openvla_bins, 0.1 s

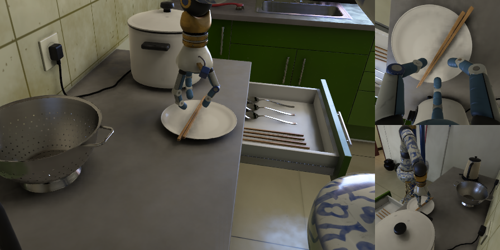R 14 -65 869, -2 84 53, -96 -17 23, 48, tips 0 -32 147, 28 16 147, -28 16 146. Camera 1259, 2 -85 -53

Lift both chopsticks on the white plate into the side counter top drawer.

128 134 132 128 128 128 87 128 128 128 128 128 128 128 128 128
